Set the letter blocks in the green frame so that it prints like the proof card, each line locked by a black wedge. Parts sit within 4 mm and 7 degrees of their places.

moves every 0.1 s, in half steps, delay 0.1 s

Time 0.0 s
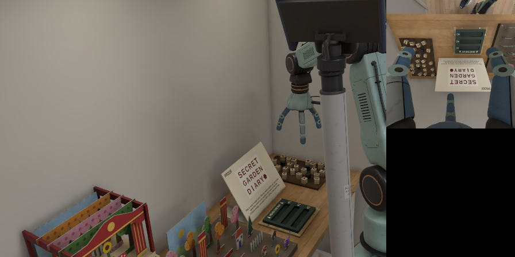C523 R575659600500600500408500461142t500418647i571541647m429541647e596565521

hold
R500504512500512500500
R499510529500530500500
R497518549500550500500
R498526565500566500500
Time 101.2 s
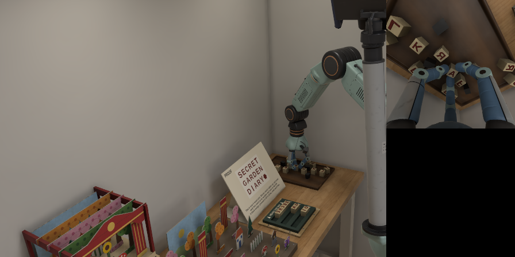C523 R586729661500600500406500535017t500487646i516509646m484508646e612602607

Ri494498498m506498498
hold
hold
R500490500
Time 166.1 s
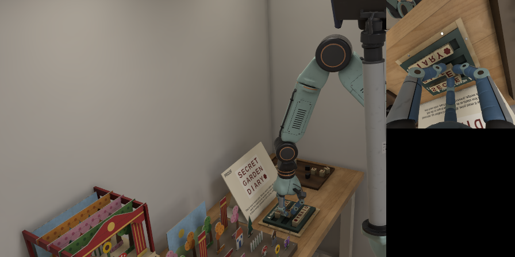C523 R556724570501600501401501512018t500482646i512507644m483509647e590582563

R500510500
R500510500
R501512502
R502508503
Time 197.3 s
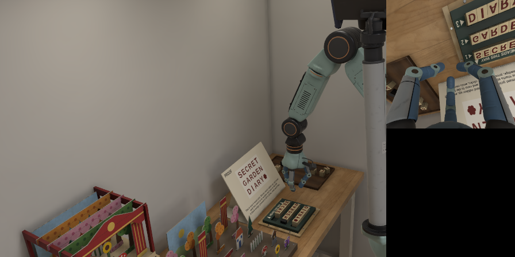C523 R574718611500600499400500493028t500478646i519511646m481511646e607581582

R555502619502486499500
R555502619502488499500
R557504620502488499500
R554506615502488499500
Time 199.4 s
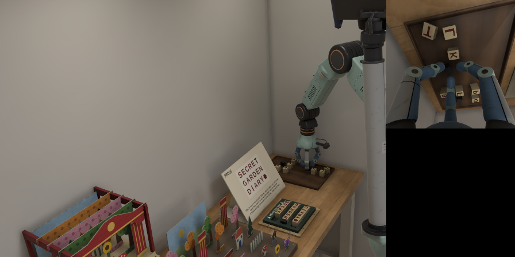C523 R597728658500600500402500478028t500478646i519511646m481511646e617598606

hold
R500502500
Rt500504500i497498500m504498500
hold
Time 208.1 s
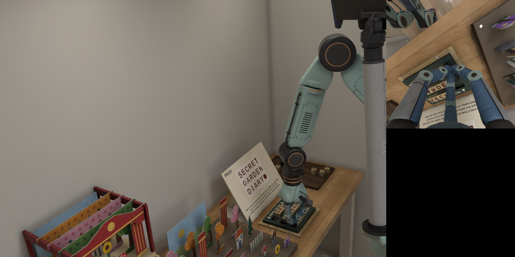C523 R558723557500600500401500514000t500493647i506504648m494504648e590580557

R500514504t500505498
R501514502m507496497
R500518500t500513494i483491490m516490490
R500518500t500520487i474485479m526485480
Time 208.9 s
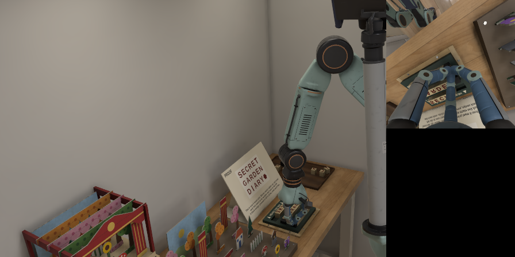C523 R558725558500600501401500514000t500495646i505503647m495503646e589581557

R501494497t500510493i485491488m515491489
R501492497t500490500i506503498m493503499
R500494500t500487500i513507500m487507500
Rt500486501
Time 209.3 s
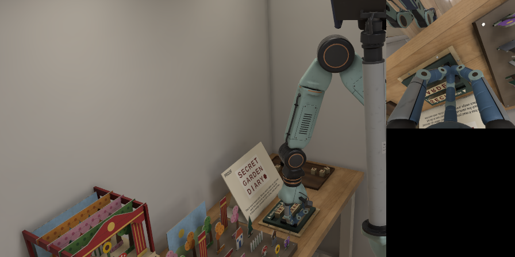C523 R558724558500600500401500514007t500487646i510505645m491505645e590580557

hold
hold
R500502500t500499500
R499510498m499501500
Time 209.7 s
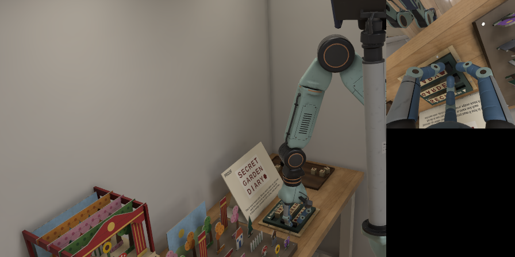C523 R558724558500600500401500514026t500478647i518510647m482510647e590580557

R498520497
R498518497
R499510498
R500506500
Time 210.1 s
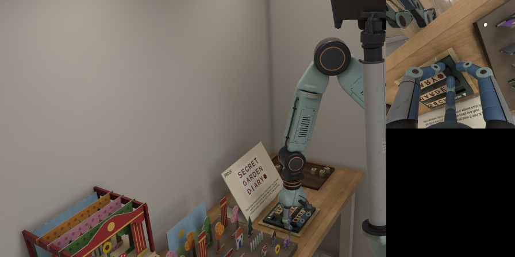C523 R558727557500600500401500514026t500478646i518510647m483510646e588582557

hold
hold
Rt500505500i495497499
hold
Rt500501500i495498500
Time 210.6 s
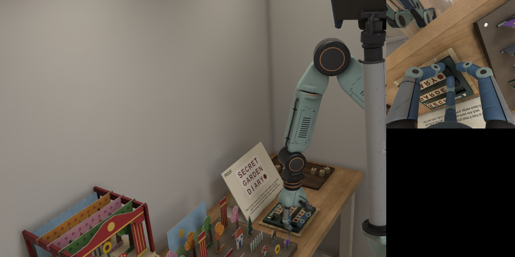C523 R558727557500600500401500514023t500480647i516509647m483509646e588582557

Rt500499499i496498500
R498502501i496498500
Ri496498500
Ri496498500
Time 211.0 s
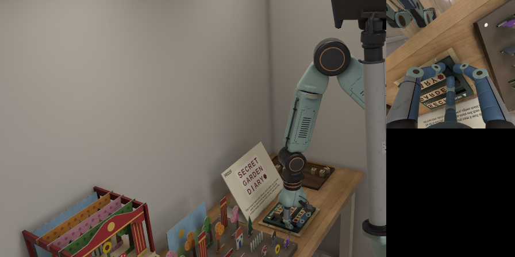C523 R558727557500600500401500514020t500479646i511506647m483509646e588582557

Ri496498500
Ri496497500
Ri495497500
Ri499499499m499501501
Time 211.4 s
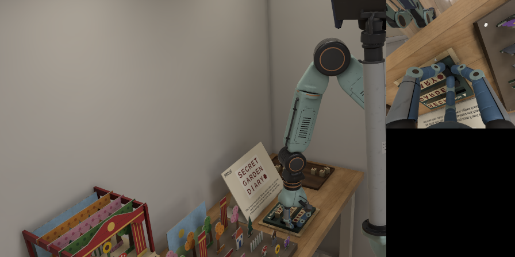C523 R558727557500600500401500514016t500479646i507504647m483509646e588582557

Rt500504499i496498497m503498499
Rm504498499
R500498500t500504499
R500494500i496498498
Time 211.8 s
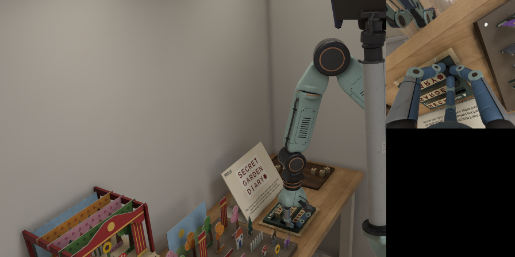C523 R558727557500600500401500514014t500480646i506503646m484509646e588582557

R500492500
R500490500t500505498m504498498
R500492500m503498498
R500494500i497499499m502499499
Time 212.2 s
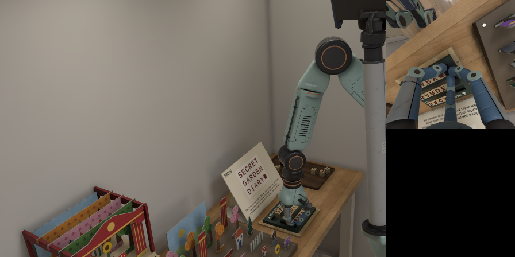C523 R558725557500600500401500514007t500484645i502501644m487508644e589581557

R500496500i498499499
Rm501499500
hold
Rt500501502i502501503m500500502
hold
Rt500502502m501500502
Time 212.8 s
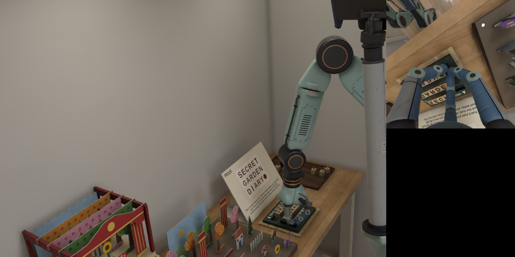C523 R558725557500600500401500514005t500485646i502501645m488507645e589581557

Rt500504501m503498501
Rt500499500m504498500
R500496500t500491499i516509500m492504500
R500486500t500490499m490506500
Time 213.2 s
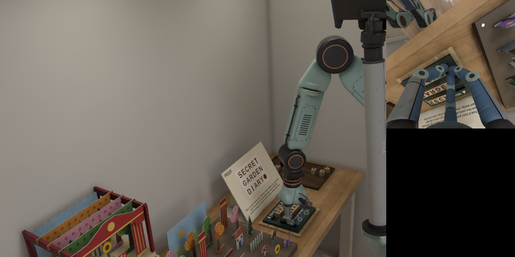C523 R558725557500600500401500514005t500486647i504502647m489506647e590581557

R507480512500498500500t500493500m491505500
R520486532500496500500t500499500m497502500
R535492556500492500500
R547494577499488498500
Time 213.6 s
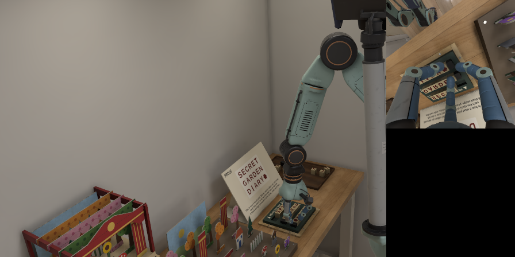C523 R561721562500600500401500512028t500477647i519510647m480511647e595578560

R556492590500486500500
R563490598500486500500
R564490599502484499500
R563492602502484499500
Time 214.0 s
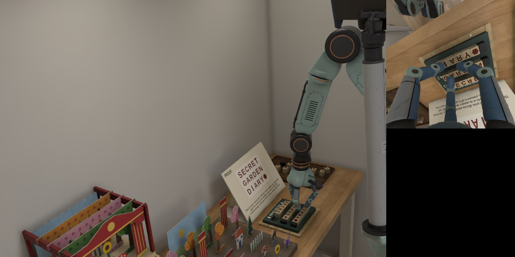C523 R573720581499600499400499502028t500478647i519511647m481511647e604576570

R561494603502486499500
R562496605502486499500
R563496602502484499500
R563498602502484499500
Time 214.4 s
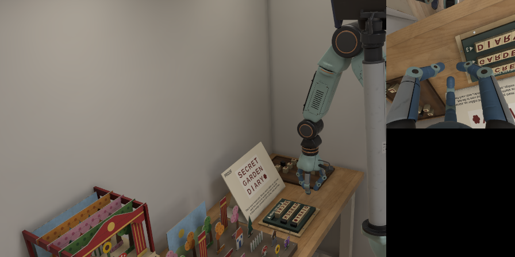C523 R587718603499600499400499491028t500478647i519511647m481511647e613576580

R563500602502484499500
R563502602503484498500
R564504604503484498500
R563504602502486499500
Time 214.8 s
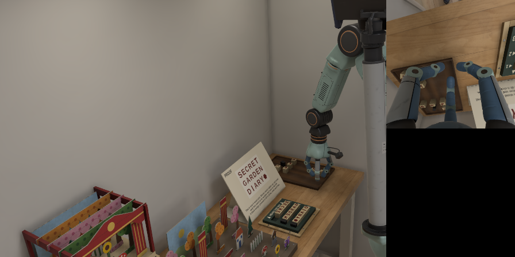C523 R600718625499600500402499479028t500478647i519511647m481511647e621580590

R561504599502486499500
R555506588502486499500
R544504571502488499500
R530502549
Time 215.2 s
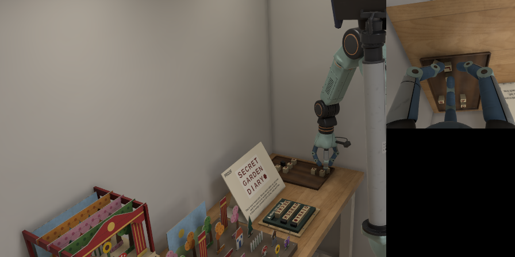C523 R613719645499600499405499469028t500478647i519511647m481511647e627585598

R518502529502496499500
R507502512
R502500503
R500500500
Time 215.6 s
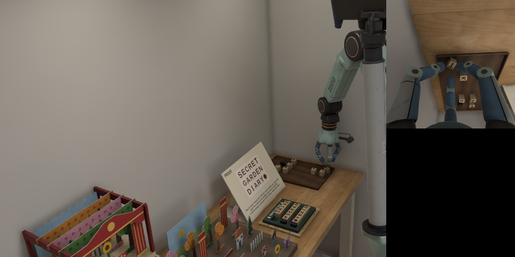C523 R616720650500600500406500466028t500478647i519511647m481511647e628587600

hold
hold
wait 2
R500514500
R497530499
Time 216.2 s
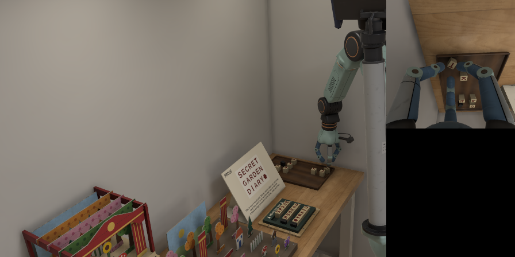C523 R616721650500600500406500466028t500478647i519511647m481511647e628587601

R497536499
R498530501
R500524500
R500516500
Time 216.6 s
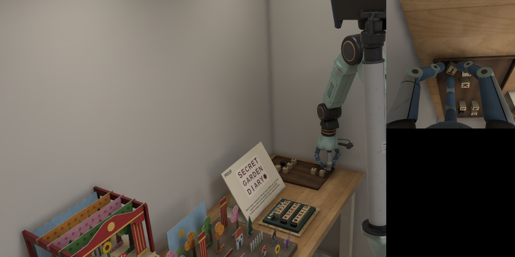C523 R616727650500600500406500466028t500478647i519511647m481511647e627591604

R500510500
hold
R500500500
Rt500505500i495498500m504497500
hold
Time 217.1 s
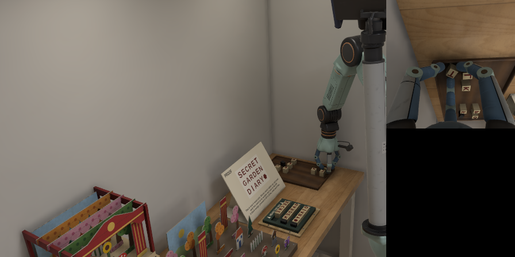C523 R616729650500600500406500466028t500478647i519511647m481511647e627592605

Rt500505500i495498500m504497500
Rt500505500i499500500m501500500
Rt500505500i500500499
Rt500505500m500501499
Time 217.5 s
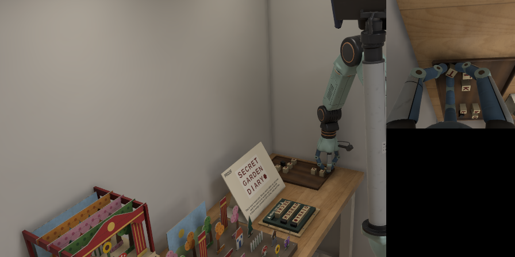C523 R616729650500600500406500466020t500485647i516509647m483509647e627592605

Rt500501499i496498498m504499498
Rt500503498i492496497m508496497
hold
hold
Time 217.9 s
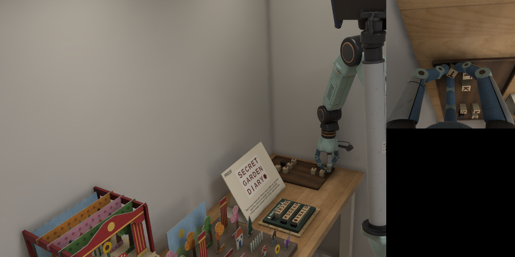C523 R616729650500600500406500466017t500487646i516508646m484509646e627592605

R500490500
R500480500
R500468500
R501464502
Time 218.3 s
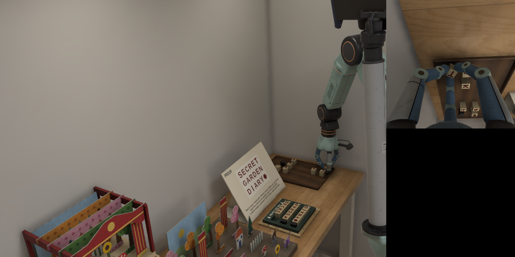C523 R616726650500600500406500466016t500487646i516508646m484508647e627590603

R499476514
R497494525
R498514523
R500528507
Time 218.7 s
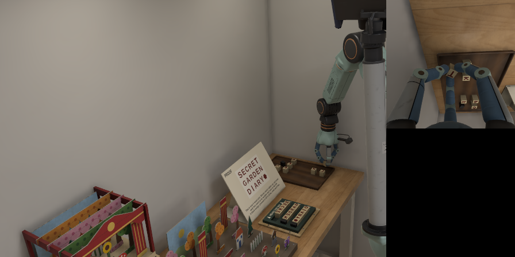C523 R616722654500600500406500466016t500487646i516508646m484508647e627590603

R500530500
R500524500
R500516500
R500510500
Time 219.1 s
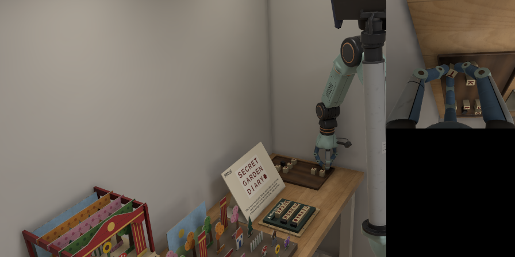C523 R616728654500600500406500466016t500487646i516508646m484508647e627593606

hold
hold
hold
Rt500501500i497498499m503498499
Rt500499500i499500500m501500500
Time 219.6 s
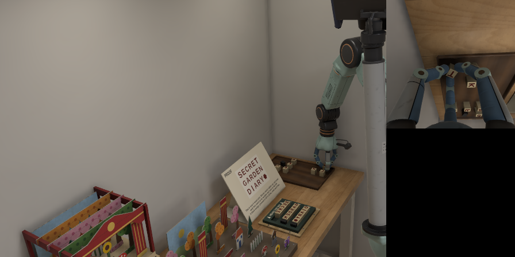C523 R616729654500600500406500466016t500487646i516508646m484508647e627594606

Rt500498500i502501500m498501500
Rt500496500i504502500m496502500
Rt500496500i504503500m496502500
Rt500495500i502502500m498502500
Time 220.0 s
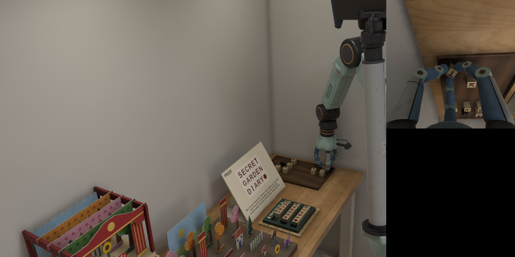C523 R616729654500600500406500466023t500484646i518509647m481509647e627594606

Rt500496500i500501500m501501500
Ri499500500
R500490500
R500472500t500499501
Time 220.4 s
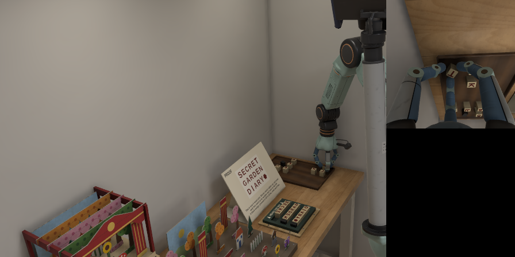C523 R616728654500600500406500466027t500480646i519511647m481511647e627593606

R500466500499510498500t500498501
R499478498499528498500t500499500
R496488498500552500500
R494488499500576500500
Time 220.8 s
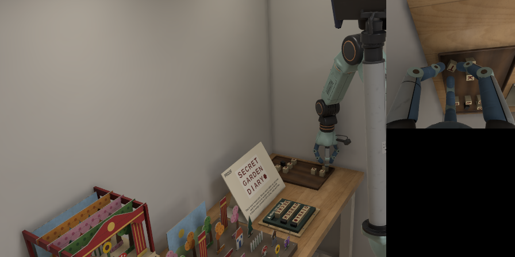C523 R616723654500600500402500480028t500478647i519510647m481511647e627590603

R494488499500592500500
R494490499500594500500
R494492499498584501500
R496494498498560501500
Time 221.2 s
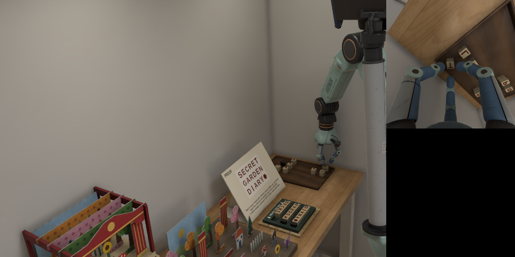C523 R614720654500600500410500544028t500478647i519511647m481511647e627589602

R497496499500536500500
R500498500500516500500
R500500500
hold
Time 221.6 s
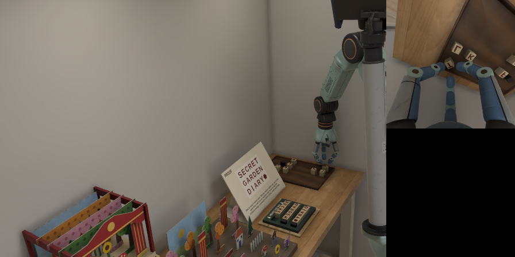C523 R614720653500600500423500564028t500478647i519511647m481511647e627588602

hold
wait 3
R500514500
R498528501
R498534501
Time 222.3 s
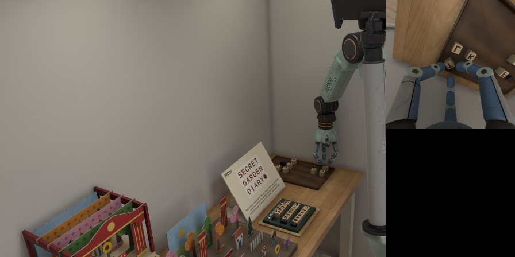C523 R614722653500600500423500564028t500478647i519511647m481511647e626590603

R498532501
R500524500
R500516500
R500508500
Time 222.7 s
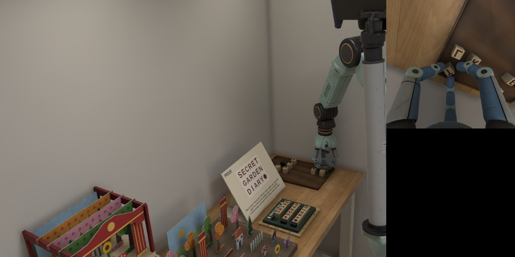C523 R614728654500600500423500564028t500478647i519511647m481511647e626594606

R500504500
hold
Rt500505500i495498500m505497500
hold
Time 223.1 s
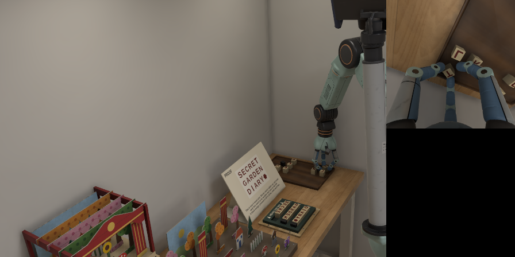C523 R614729654500600500423500564027t500479647i519510647m481511647e625594606

Rt500505500i495497500m505497500
Rt500499500i495497500m501499499
Ri495497500
Rt500502499i497498499m503498498
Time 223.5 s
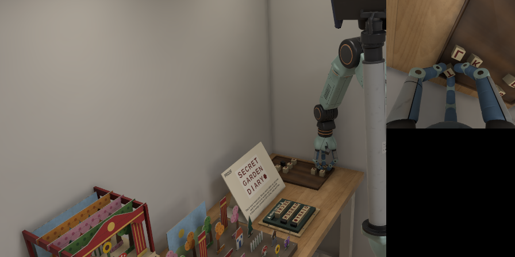C523 R614728654500600500423500564020t500480647i513507647m484510648e625594606

Rt500507497i496498497m507496497
Rt500508497i496498497m508495497
Rt500505498i498499498m505496498
Ri498498499m505495498
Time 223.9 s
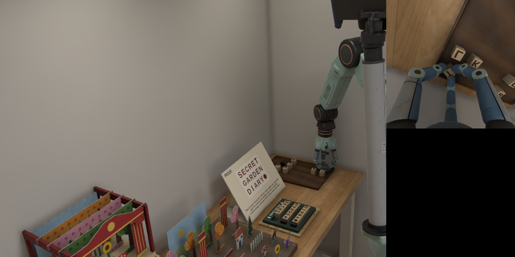C523 R614729654500600500423500564016t500482646i511506646m485510647e625594606

hold
hold
R500490500
R500478500
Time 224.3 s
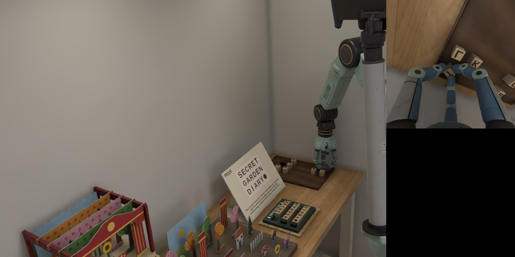C523 R614728654500600500423500564017t500482647i511506646m485510647e626593606

R502466499
R498462497
R482472478500498500500
R464486457500492500500
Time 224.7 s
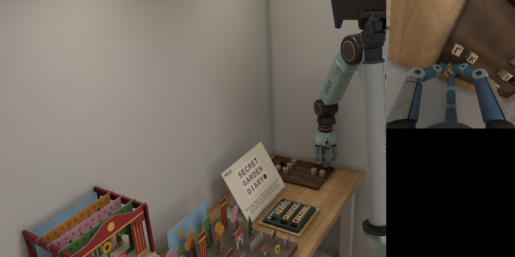C523 R613721653500600500423500564017t500482647i511506646m485510647e626589601

R446492435502488499500
R431490418502486499500
R421490406499482498500
R417492401499482498500
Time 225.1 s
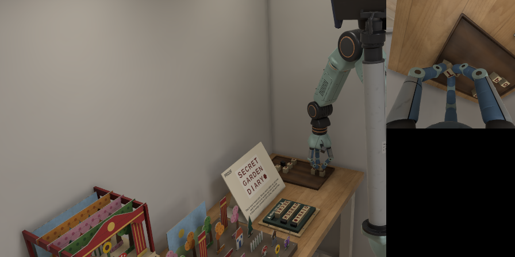C523 R600719638501600501417500556017t500482647i511506646m485510647e619583593

R417494401500482500500
R417496401500482500500t500505498i497498498m505494497
R417498401497480499500i496498498m505493497
R417500401497480499500t500506498
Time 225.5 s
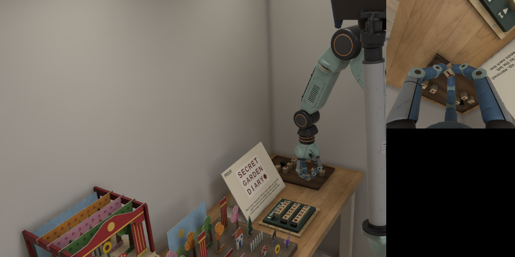C523 R583718616502600502410501544017t500482647i511506646m485510647e609580582

R416502399500482500500
R417504401500482500500m506494497
R416506402498482501500
R416508402498482501500
